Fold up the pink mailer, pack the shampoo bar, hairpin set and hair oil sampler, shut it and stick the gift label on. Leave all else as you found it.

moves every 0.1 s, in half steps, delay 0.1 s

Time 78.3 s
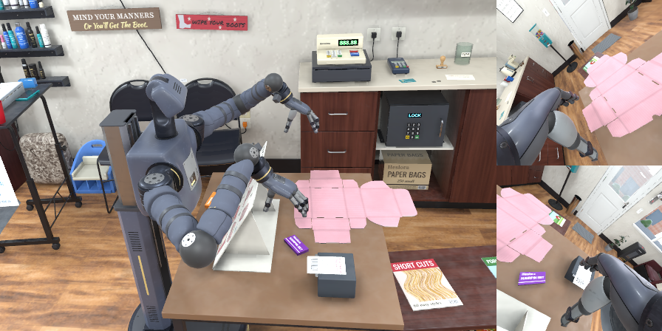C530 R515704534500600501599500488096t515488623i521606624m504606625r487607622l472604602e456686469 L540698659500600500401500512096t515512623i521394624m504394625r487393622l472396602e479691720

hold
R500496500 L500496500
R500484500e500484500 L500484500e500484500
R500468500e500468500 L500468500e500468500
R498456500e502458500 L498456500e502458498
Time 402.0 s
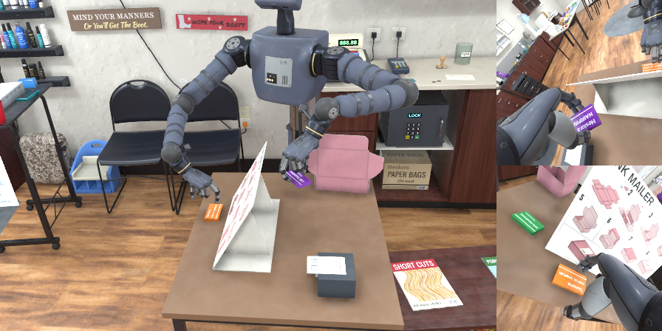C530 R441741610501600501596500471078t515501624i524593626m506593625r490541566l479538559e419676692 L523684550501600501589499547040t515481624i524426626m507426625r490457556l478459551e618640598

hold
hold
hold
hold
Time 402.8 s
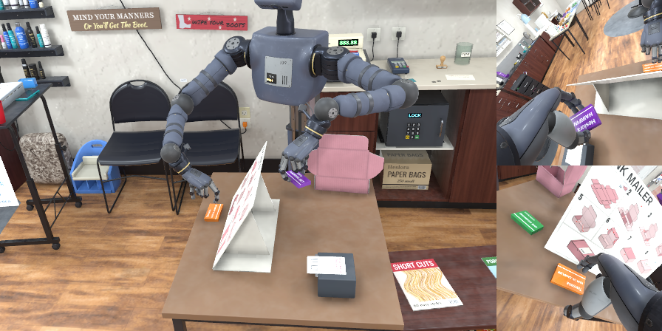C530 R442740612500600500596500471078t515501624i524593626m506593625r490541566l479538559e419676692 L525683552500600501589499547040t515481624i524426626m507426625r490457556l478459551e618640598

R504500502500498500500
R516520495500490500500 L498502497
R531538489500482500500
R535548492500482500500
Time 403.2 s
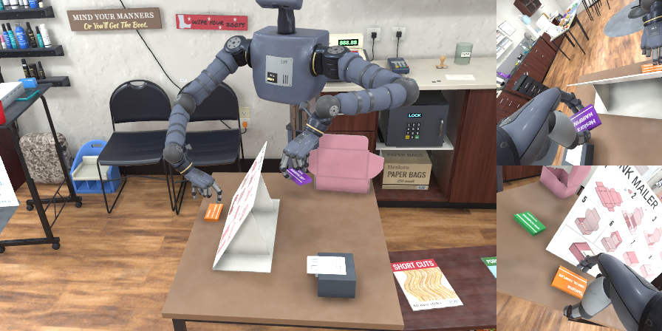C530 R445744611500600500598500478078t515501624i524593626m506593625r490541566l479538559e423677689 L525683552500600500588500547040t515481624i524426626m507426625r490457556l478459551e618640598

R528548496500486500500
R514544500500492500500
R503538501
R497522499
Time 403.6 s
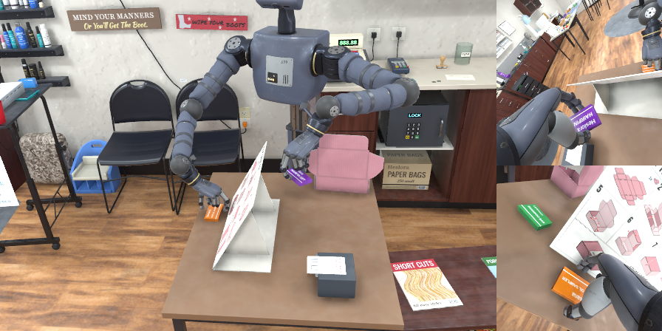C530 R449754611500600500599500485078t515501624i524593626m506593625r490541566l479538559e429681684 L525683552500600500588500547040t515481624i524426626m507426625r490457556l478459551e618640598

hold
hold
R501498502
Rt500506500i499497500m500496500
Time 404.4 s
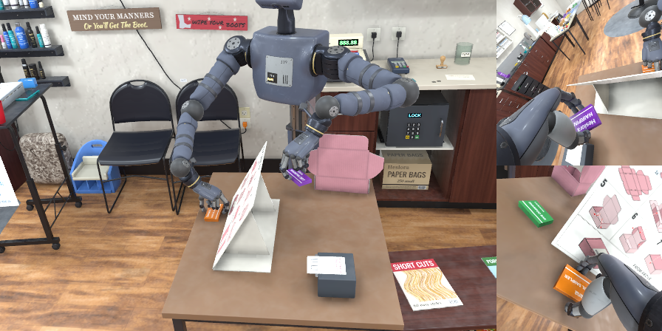C530 R449755611500600500599500485066t516507624i524589626m506588625r490541566l479538559e429681684 L525683552500600500588500547040t515481624i524426626m507426625r490457556l478459551e618640598

Ri500496500m500495500
Rt499505500i500496500m500495500
Rt499504500i500496500m500495500
Rt500504500i500496500m500495500
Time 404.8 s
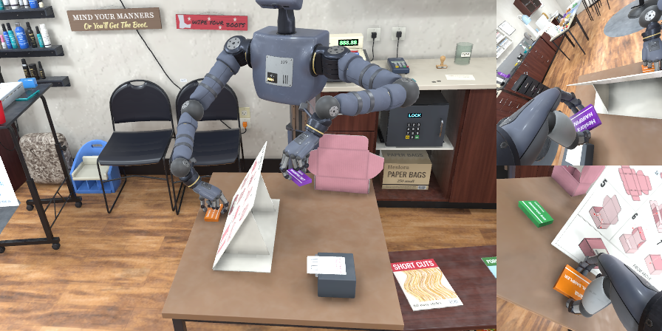C530 R449755611500600500599500485054t515513624i524584626m506582625r490541566l479538559e429681684 L525683552500600500588500547040t515481624i524426626m507426625r490457556l478459551e618640598

Rt500499500i500495500m500500501
Ri500495500m500501500
Ri500499500
Rt501507500i500499500m500496499l500501500
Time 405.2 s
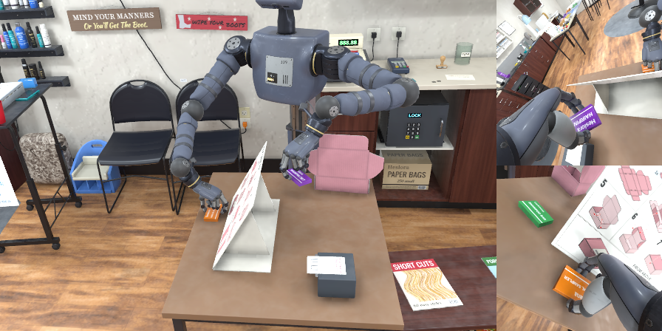C530 R449755611500600500599500485054t515512624i524580626m506582625r490541566l479538559e429681684 L525683552500600500588500547040t515481624i524426626m507426625r490457556l478459551e618640598

Rt501513499i500497499m500494499r500500497l500501498
Rt501516498i499494499m500492498l501500497
Ri499493499l501501497
Rt501515498i499492499m500492498r500500497l501501498
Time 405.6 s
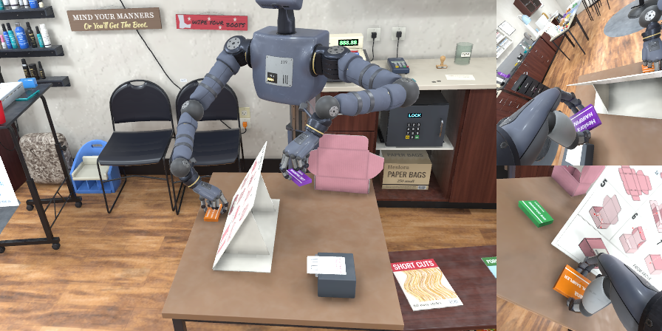C530 R449755611500600500599500485050t515515624i523580625m506580625r490541563l479540556e429681684 L525683552500600500588500547040t515481624i524426626m507426625r490457556l478459551e618640598

Rm500492499l500500498
Rt500514498r500500497l500500498
hold
Rr500500497l500501498
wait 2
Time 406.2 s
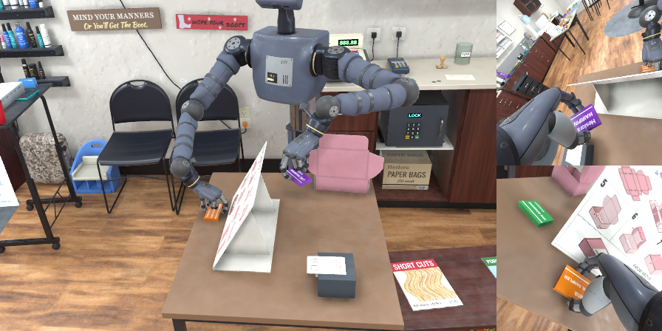C530 R449755611500600500599500485050t515515624i523580625m506580625r491541559l479540553e429681684 L525683552500600500588500547040t515481624i524426626m507426625r490457556l478459551e618640598

Rr499501498l500501498
R500498500
R500490500
R501476502r500502499
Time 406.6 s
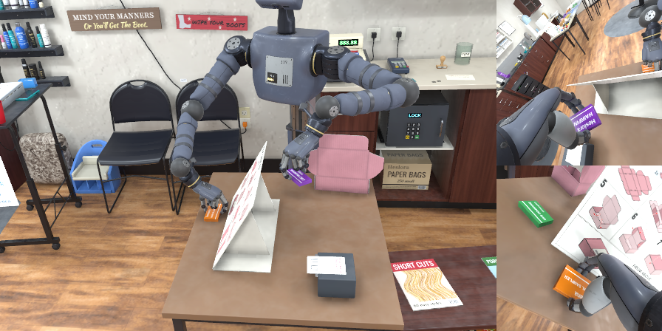C530 R449754611500600500599500485050t515515624i523580625m506580625r490542556l478541551e429681684 L525683552500600500588500547040t515481624i524426626m507426625r490457556l478459551e618640598

R502442506
R501408516e450470532
R506402539e440466551
R511414562500500500500
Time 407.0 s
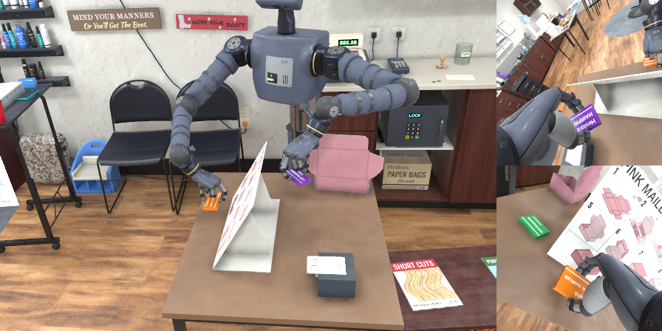C530 R450737615500600500599500485050t515515624i523580625m506580625r490543556l478541551e419676692 L525683552500600501588500547040t515481624i524426626m507426625r490457556l478459551e618640598

R514430581
R517444593
R518452598
R519454600
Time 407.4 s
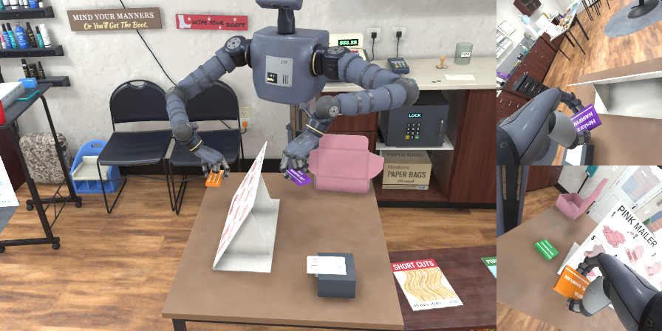C530 R453724634499600499599501485050t515515624i523580625m506580625r490543556l478541551e409672710 L525683552500600500589500547040t515481624i524426626m507426625r490457556l478459551e618640598

R519456600
R518456598e475466583
R519456600
R518456595
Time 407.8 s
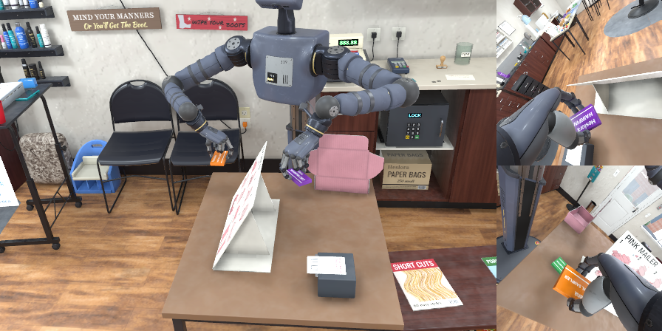C530 R457714656499600499599501485050t515515624i523580625m506580625r490543556l478541551e404665729 L525683552500600501589500547040t515481624i524426626m507426625r490457556l478459551e618640598

R517462582
R511470562
R507484533
hold
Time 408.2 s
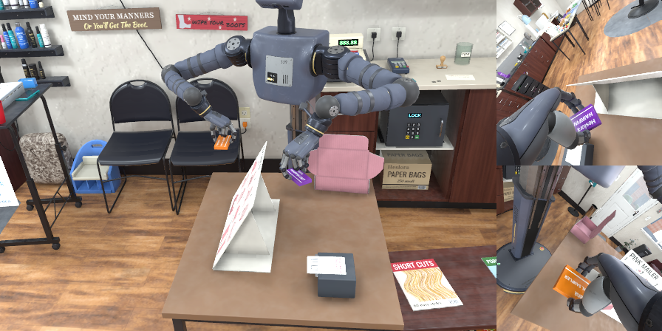C530 R460707670500600499599500485050t515515624i523580625m506580625r490543556l478541551e402659741 L525683552500600500589500547040t515481624i524426626m507426625r490457556l478459551e618640598

hold
hold
Lt502485497i500507498m499507498
hold
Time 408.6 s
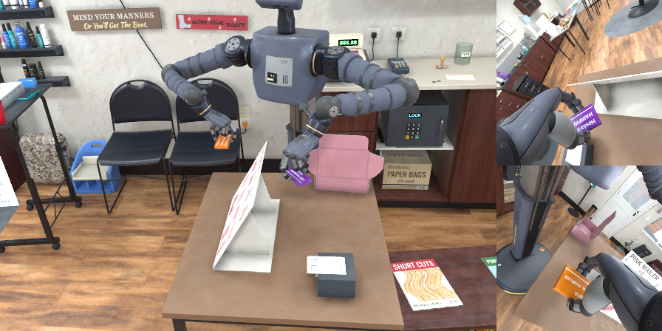C530 R460708670500600500599500485050t515515624i523580625m506580625r490543556l478541551e402659741 L525683552500600500588500547040t515481624i524426626m506426625r490457556l478459551e618640598

L516492514
L542478535
L562468553
L570464557
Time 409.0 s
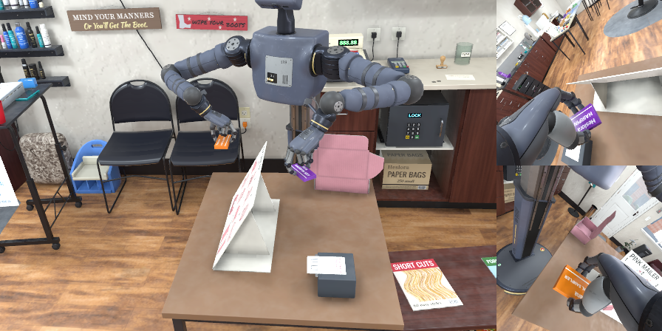C530 R460708670500600500599500485050t515515624i523580625m506580625r490543556l478541551e402659741 L533679559500600500588500547040t516481624i524426625m506426625r490457556l478459551e626638604

L562466553
R498500501 L549474542
L531484525
L513494509
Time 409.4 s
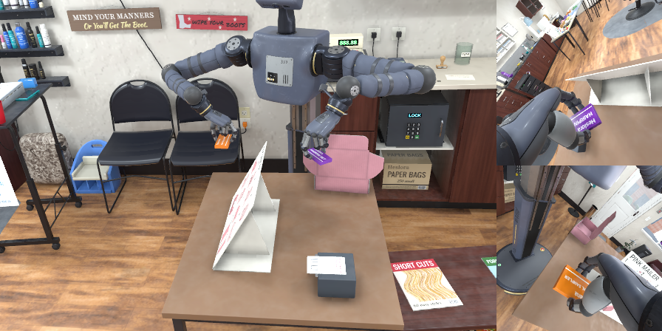C530 R460708670500600500599500485050t515515624i523580625m506580625r490543556l478541551e402659741 L544673568500600500588500547040t516481624i524426625m506426625r490457556l478459551e636635613

hold
hold
hold
B500500499
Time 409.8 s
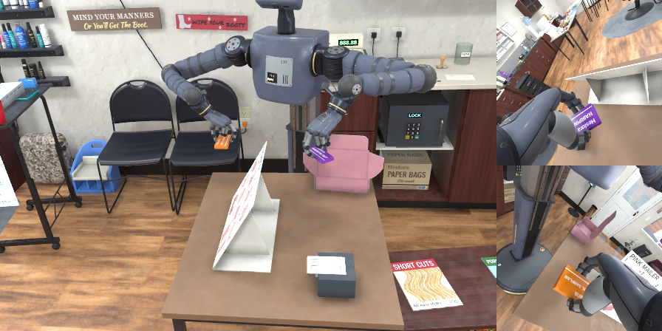C530 R460708670500600500599500485050t515515624i523580625m506580625r490543556l478541551e402659741 L544673568500600500589500547040t516481624i524426625m506426625r490457556l478459551e637635613

B500500490
Lt500485497 B500500473
L497500502 B500500455
R497500502 B500500444
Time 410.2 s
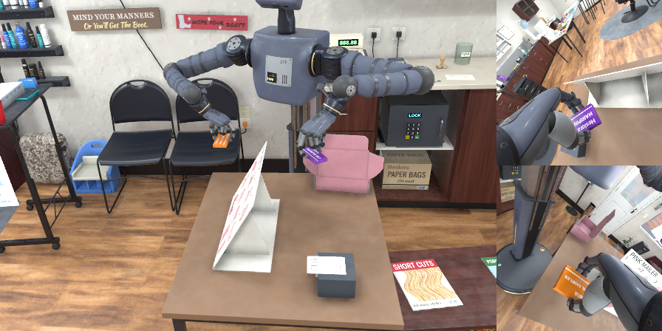C530 R457707676500600500598500478050t515515624i523580625m506580625r490543556l478541551e405659751 L534673568500600501592500540040t515481624i524426625m506426625r490457556l478459551e629635606

L494498502 B500500439
B500500442
B500500452
B500500468
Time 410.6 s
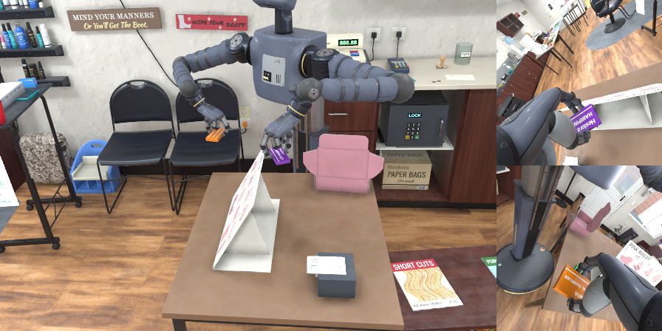C530 R451708691500600500592500461050t515515624i523580625m506580625r490543556l478541551e413659774 L507673571500600500597500523040t515481624i524426625m506426625r490457556l478459551e608635592

L504500498 B500500486
L507500498 B496500498
L504500498 B487500502
R504498501 B475500501
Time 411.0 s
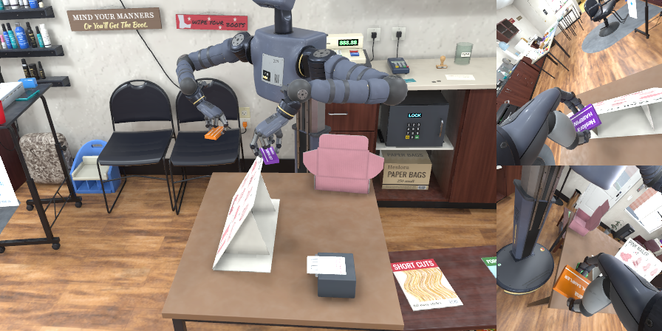C530 R452708693500600500591500459050t515515624i523580625m506580625r490543556l478541551e417659778 L506673572501600501598499521040t515481624i524426625m506426625r490457556l478459551e608635592

B465500500
B457500499
B449500499
B443500499
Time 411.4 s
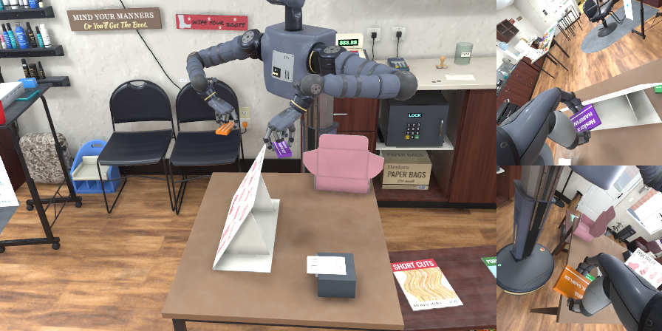C530 R467708706500600500591500459050t515515624i523580625m506580625r490543556l478541551e430659791 L520673585500600500598500521040t515481624i524426625m506426625r490457556l478459551e621635604

B438500499
B435500499
Rt501515498i500493500m499492498 B434500498
B435500498
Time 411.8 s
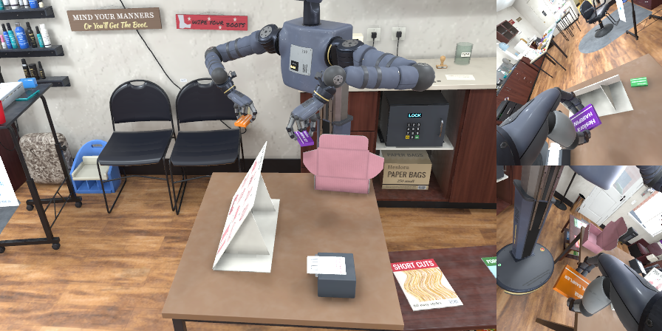C530 R488707725500600500591500459050t515515624i524580625m506580625r490543556l478541551e452659810 L541673604500600500598500521040t515481624i524426625m506426625r490457556l478459551e642635622

L500500500 B437500499
B441500499
B446500499
B453500499
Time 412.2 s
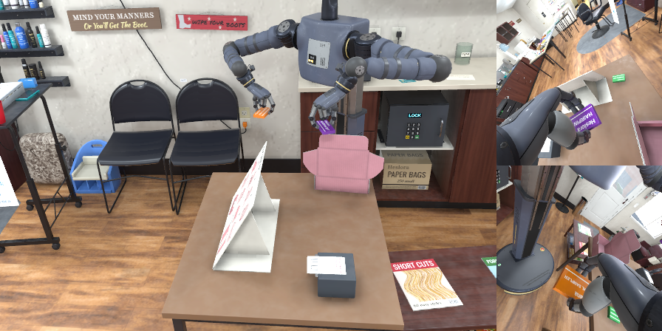C530 R508707743500600500591500458050t515515624i524580626m506580625r490543556l478541551e472659827 L560673622500600500598500520040t515481624i524426625m506426625r490457556l478459551e662635640

B462500499
B471500499
B481500500
B491500501
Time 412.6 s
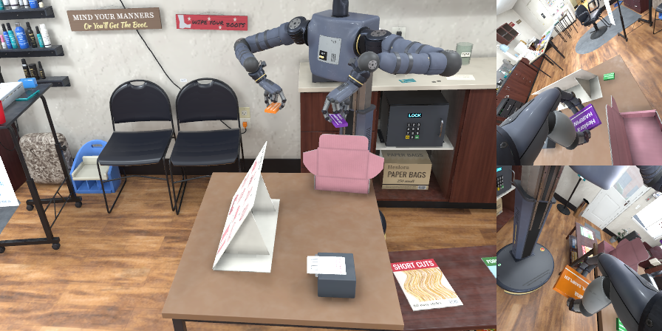C530 R518707753500600500591500458050t515515624i524580626m506580625r490543556l478541551e482659837 L571673631500600500598500520040t515481624i524426625m506426625r490457556l478459551e672635648

B499500506
B501500516
B500500531
L506500500 B500500544
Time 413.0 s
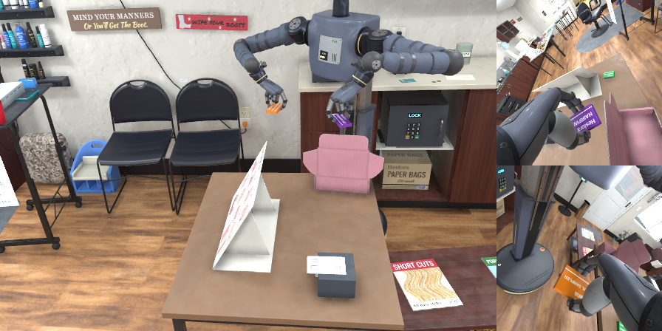C530 R519708748500600500593500462050t515515624i524580626m506580625r490543556l478541551e480659831 L576673629501600500597499525040t515481624i524426625m506426625r490457556l478459551e678635652

R506498500 B500500555
B500500563
R500500497 L501500499 B500500569
B500500572
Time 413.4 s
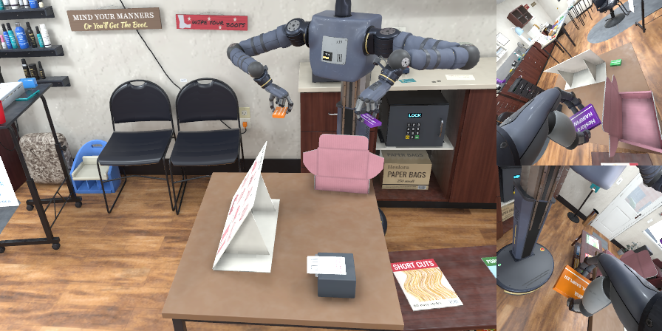C530 R525708733500600500598500480050t515515624i524580626m506580625r490543556l478541551e471659806 L605673627500600500591500542040t515481624i524426625m506426625r490457556l478459551e699635668

B500500573
B500500571
B500500566
B500500559
